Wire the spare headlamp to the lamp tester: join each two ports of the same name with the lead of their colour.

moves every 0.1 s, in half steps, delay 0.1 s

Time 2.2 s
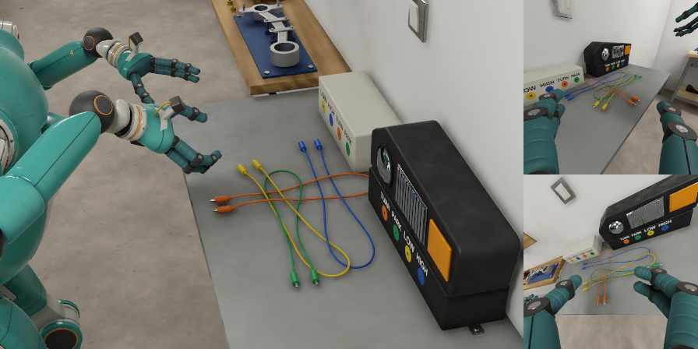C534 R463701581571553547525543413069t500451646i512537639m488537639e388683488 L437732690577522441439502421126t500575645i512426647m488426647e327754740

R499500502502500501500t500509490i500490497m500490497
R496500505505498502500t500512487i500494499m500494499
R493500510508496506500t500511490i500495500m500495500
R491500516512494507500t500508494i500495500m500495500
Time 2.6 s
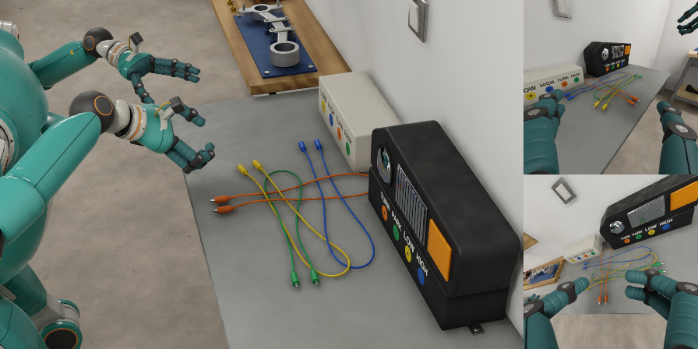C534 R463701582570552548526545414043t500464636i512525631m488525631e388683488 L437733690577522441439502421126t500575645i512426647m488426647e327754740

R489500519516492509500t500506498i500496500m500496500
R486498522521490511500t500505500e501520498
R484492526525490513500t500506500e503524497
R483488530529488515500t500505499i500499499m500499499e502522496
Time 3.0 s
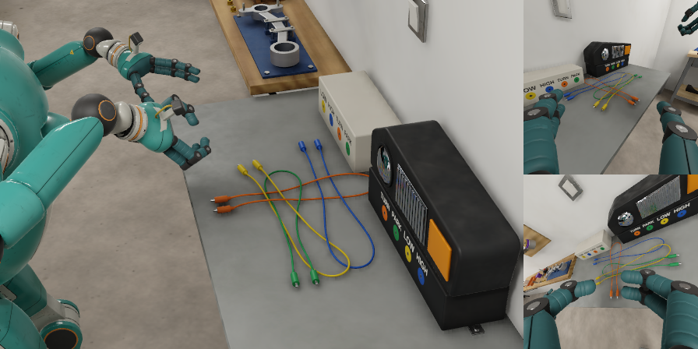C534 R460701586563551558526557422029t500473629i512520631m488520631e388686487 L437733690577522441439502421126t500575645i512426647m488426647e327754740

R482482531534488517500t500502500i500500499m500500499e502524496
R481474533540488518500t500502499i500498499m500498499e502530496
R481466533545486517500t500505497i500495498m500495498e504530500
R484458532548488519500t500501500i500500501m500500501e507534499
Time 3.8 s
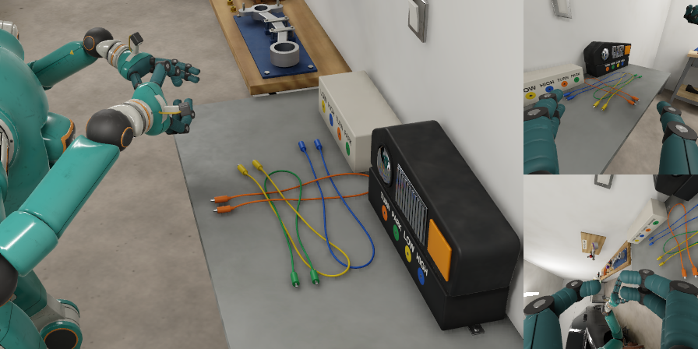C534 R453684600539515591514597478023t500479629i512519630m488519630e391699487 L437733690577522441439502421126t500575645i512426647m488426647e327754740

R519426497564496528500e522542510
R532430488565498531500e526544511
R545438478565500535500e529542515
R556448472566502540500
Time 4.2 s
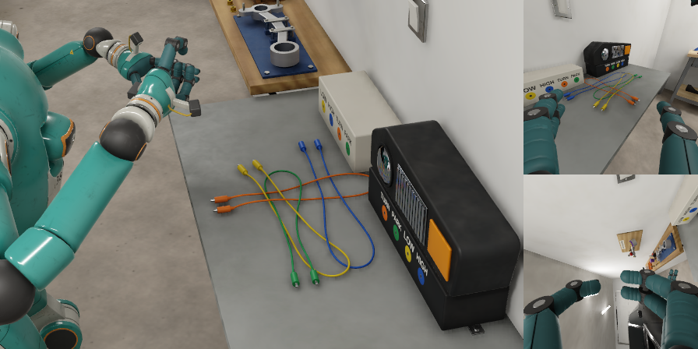C534 R457667599537478590492596527024t500479629i512520630m488520630e396707489 L437733689577522441439501421126t500575645i512426647m488426647e327754740

R567464472561504544500
R578486475557504549500e541538527
R584508482552506556500e545540533
R587532495543506560500e548534536
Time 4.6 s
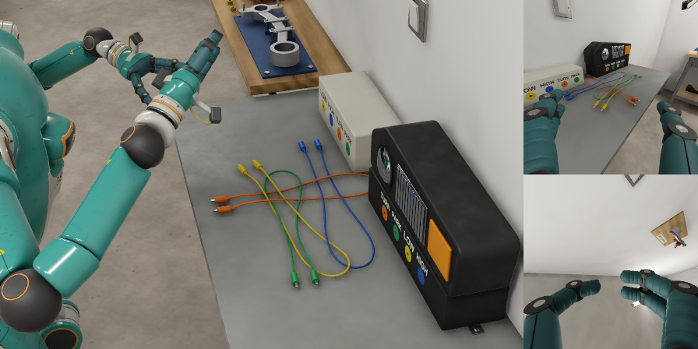C534 R472659593551454573465566566024t500479629i512520630m488520630e404716494 L437732689577522441439502421126t500575645i512426647m488426647e327754740

R584554513536502564500e549526537
R576574531528500567500e550522539
R565592552516498568500e552516545
R549606574503494567500e557508549
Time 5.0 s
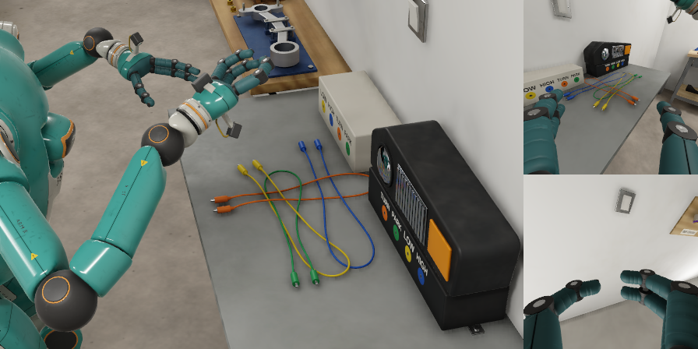C534 R491670595573467560445523580024t500479629i512520630m488520630e415723502 L437733689577522441439502421126t500575645i512426647m488426647e328754740

R529618593492488564500e560502552
R507624608480482561500e562494558
R485622615468476554500e562482562
R465618616457472544500e560472563
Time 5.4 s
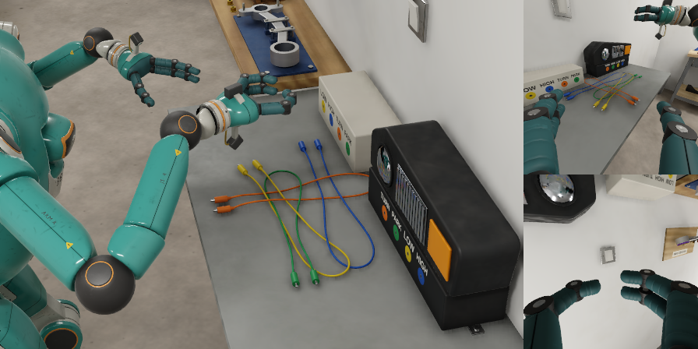C534 R498696615575507566434497575024t500479629i512520630m488520630e428724515 L437733689577522441439502421126t500575645i512426647m488426647e328755740

R453608604452468536500e557464564
R446596590451464527500e552460562
R442590573452462520500e546458559
R441578555452462516500e541454557
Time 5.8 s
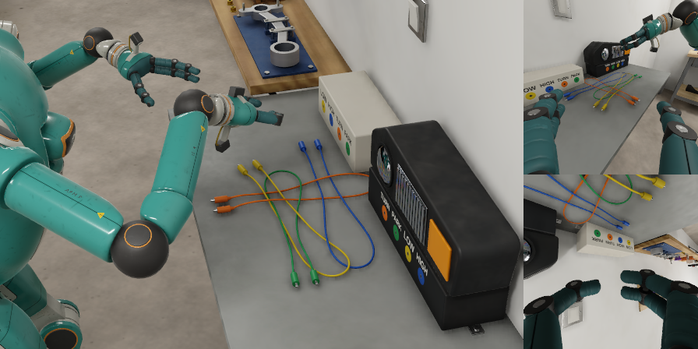C534 R488722639551549571418500558024t500479629i512520630m488520630e440718529 L437733689577522441439502421126t500575645i512426647m488426647e327754740

R440568542452462514500e535454555
R444560528456464511500e530452552
R449554517458466510500e524452550
R454546506461468509500e519454547
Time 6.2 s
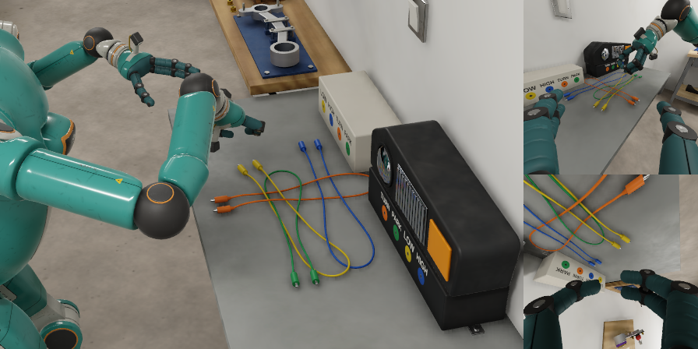C534 R474738648526577559405508531024t500479629i512520630m488520630e448708541 L437733690577522441439502421126t500575645i512426647m488426647e327754740

R460536498464470508500e516456544
R465530491466472509500e513460541
R470524489468476508500e510462537
R475516487473480506500e506464531
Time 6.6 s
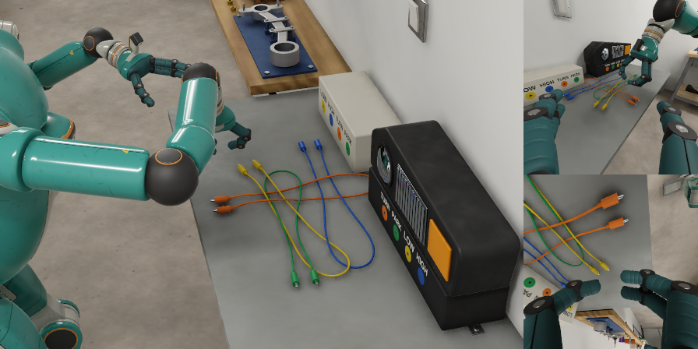C534 R464748647509592539400507506024t500479629i512520630m488520630e451698550 L437733690577522441439501421126t500575645i512426647m488426647e327754740

R480514485478482506500e504468526
R484510486481486505500e503472523
R490506489483488504500e502478520
R491504490488490503500e502482516
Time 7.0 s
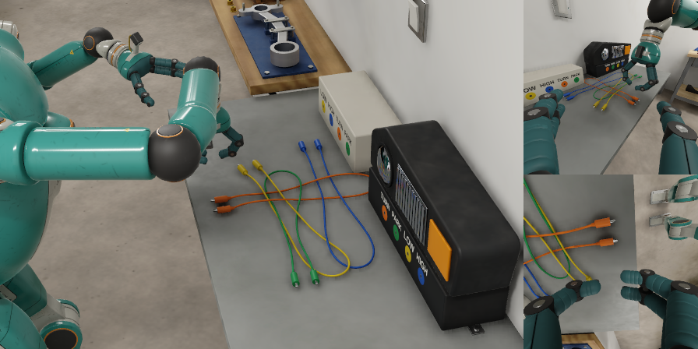C534 R460751644501598522400503491024t500479629i512520630m488520630e452691556 L437733689577522441439502421126t500575645i512426647m488426647e327754740

R495502491492494503500e500488509
R498502495495498502500e500494504
hold
R498502499
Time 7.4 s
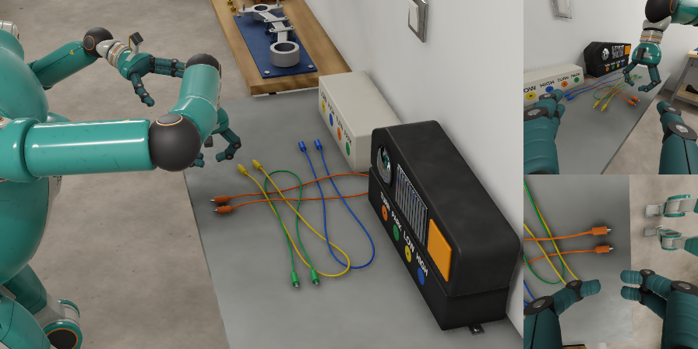C534 R458751642498599515401500486024t500479629i512520630m488520630e452688559 L437732689577522441439502421126t500575645i512426647m488426647e327754740

hold
hold
hold
B504502500
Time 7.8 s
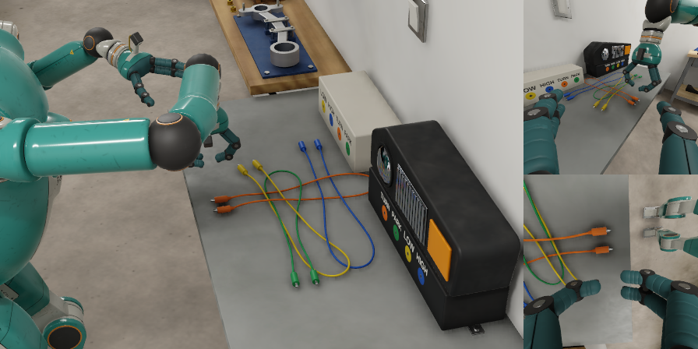C534 R458752642498599515401500486024t500479629i512520630m488520630e452688559 L437732689577522441439502421126t500575645i512426647m488426647e327754740

B512507501
B523513501
B534518501
B542523502
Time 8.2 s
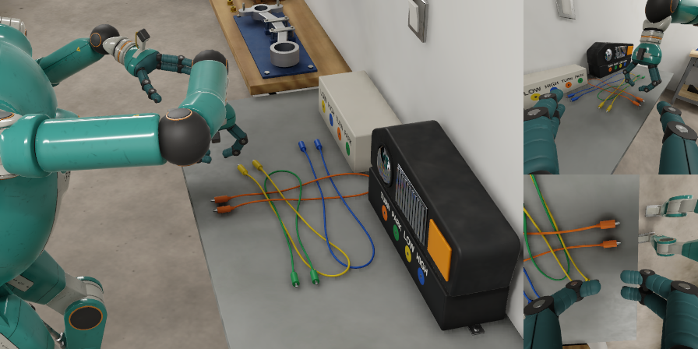C534 R464751647498599515401500486024t500479629i512520630m488520630e457688563 L442732694578522441439502421126t500575645i512426647m488426647e332754743

B548527503
R501500503 B553529503
B555530502
B554530502
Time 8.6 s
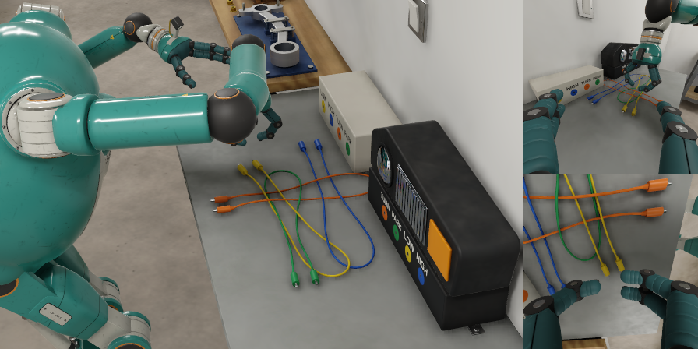C534 R483752664498599515401500485024t500479629i512520630m488520630e475688579 L461732712578522441440502420126t500575645i512426647m488426647e349754758

B551528502
B547525502
B540522502
B531518502
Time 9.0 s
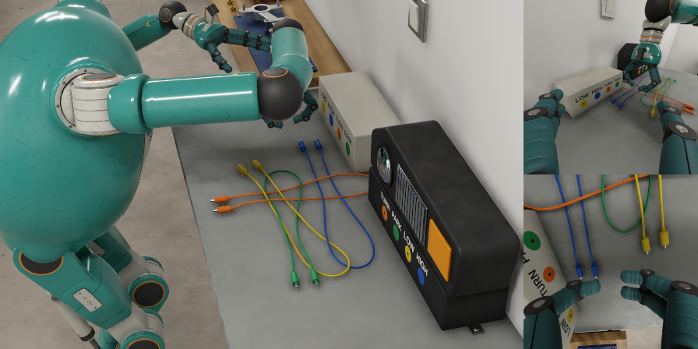C534 R502752681498599515401500484024t500479629i512520630m488520630e496688596 L480733729578522442440501420126t500575645i512426647m488426647e368754775

B521512501
B511505500
hold
hold
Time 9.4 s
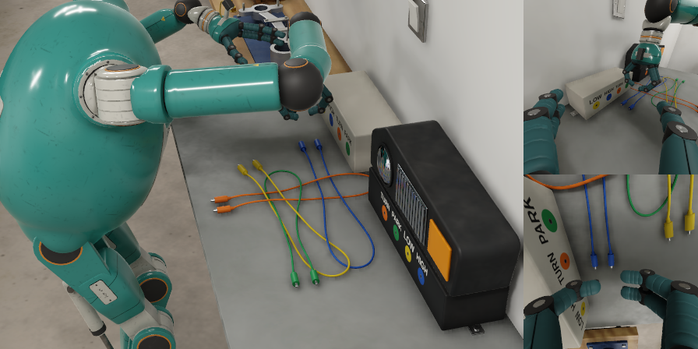C534 R509752688497599515401500484024t500479629i512520630m488520630e505688604 L487733735578522442440501420126t500575645i512426647m488426647e377754783

hold
hold
hold
hold
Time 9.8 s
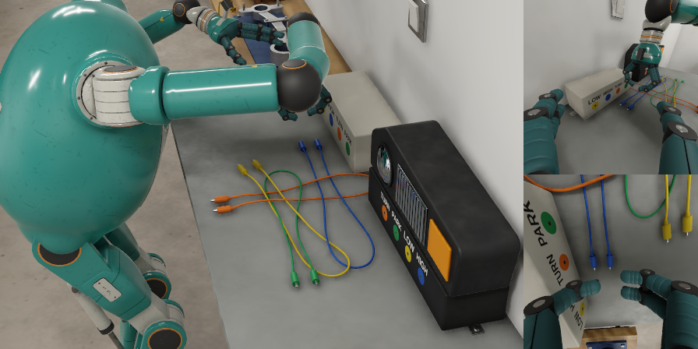C534 R509752687498599515401500484024t500479629i512520630m488520630e505688604 L486733735578522442440502420126t500575645i512426647m488426647e376754783

hold
hold
R499522502
R498546504
R497556503500498500500
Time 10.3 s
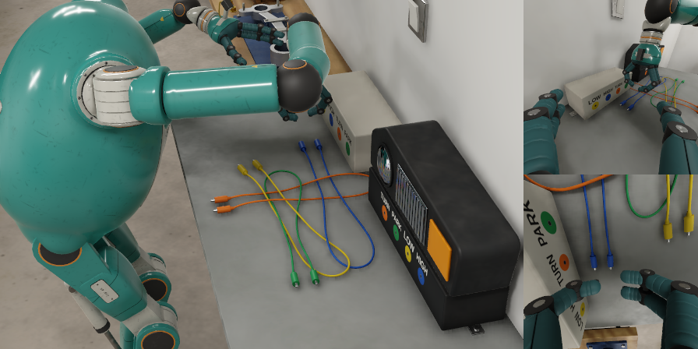C534 R509753687498599515401500484024t500479629i512520630m488520630e505689604 L487732735578522442440502420126t500575645i512426647m488426647e377754783

R497552503
R497552501
R499552502
R499542502
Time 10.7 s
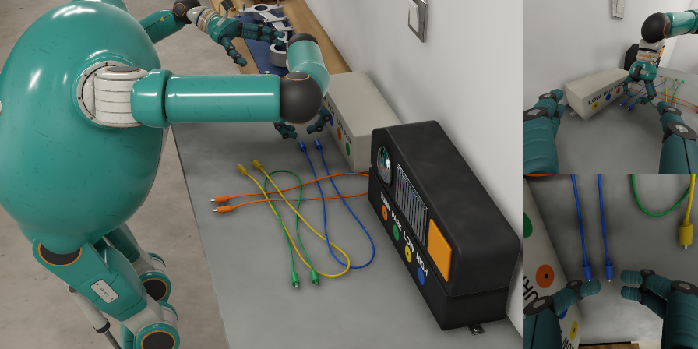C534 R508765688497599515401500483024t500479629i512520630m488520630e505696605 L487732735578522442440502420126t500575645i512426647m488426647e377754783

R500532500
R498520499
R494514499
R492510499
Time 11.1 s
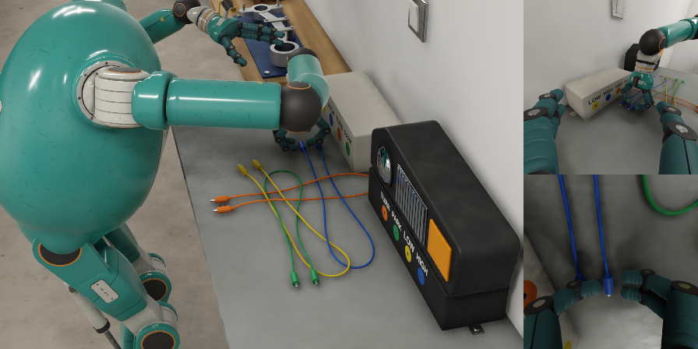C534 R508773688497599515401500483024t500479629i512520630m488520630e505701606 L487732735578522442440502420126t500575645i512426647m488426647e377754783

R490510498t500505500i500496500m500496500e500498500
R490512498i500495500m500495500
R495512498t500505501
R496510498t500503501i500495500m500495500
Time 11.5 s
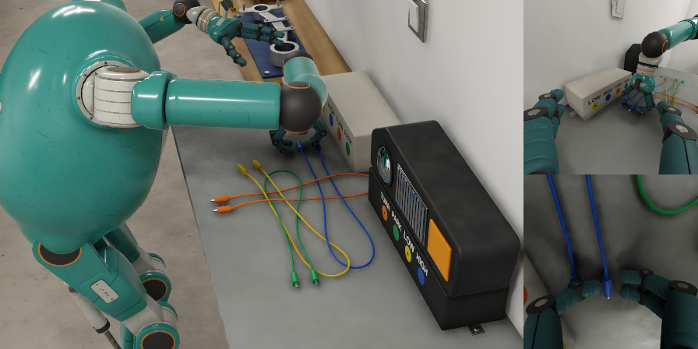C534 R506774688498599515401501483017t500483628i512517630m488517630e505701606 L486732734578522442440502420126t500575645i512426647m488426647e377754783

R500506500t500502501i500495500m500495500
Rt500502500m500495500
Rt500498500i500496501m500501500
Ri500496501
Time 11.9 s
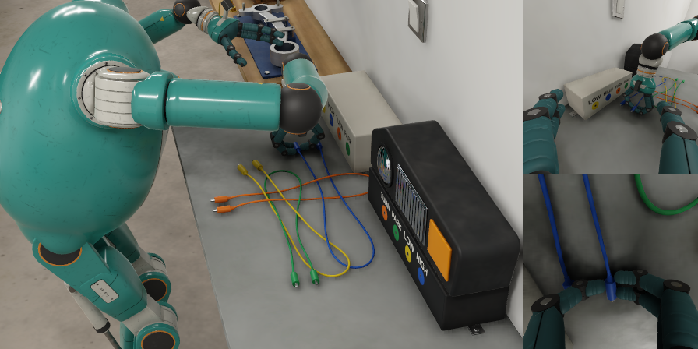C534 R506775688498599515401500483010t500485630i512512630m488513631e505701606 L487732735578522442440502420126t500575645i512426647m488426647e377754783

Ri500496501
Rt500510495i500495497m500492496
Rt500520487i500489492m500484491
R500500500t500525481i500483488m500479487
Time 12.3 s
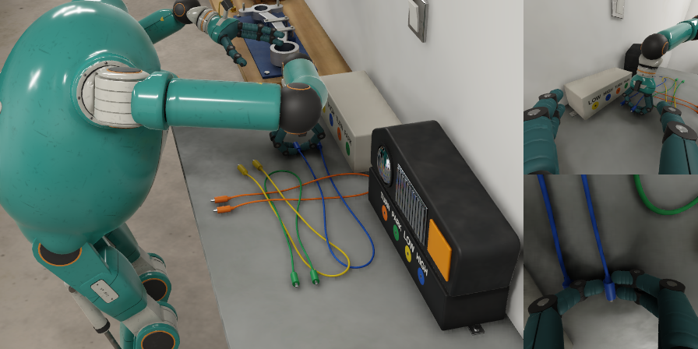C534 R506775688497599515401500483009t500484629i512509630m488513630e505701606 L487732735578522442440502420126t500575645i512426647m488426647e377754783

R500492500t500523483i500482488m500480488
R501482498
R502472495i500482488m500479487
R505462483t500523481i500481488m500478486
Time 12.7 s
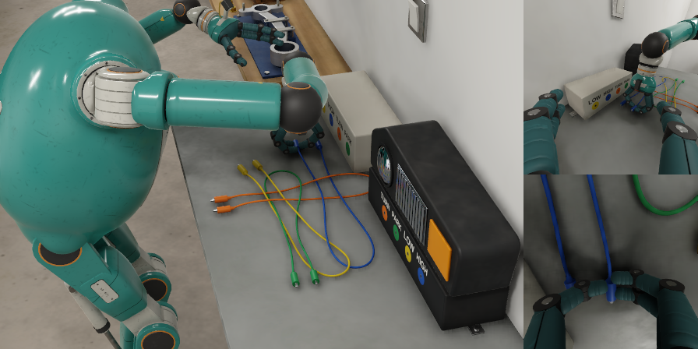C534 R506774688497599515401500483004t500488629i512508629m488512630e505700606 L487732735578522442440502420126t500575645i512426647m488426647e377754783

R510448456502504496500
R514440432502512495500
R517448416505522489500
R516464409508528486500e470464399
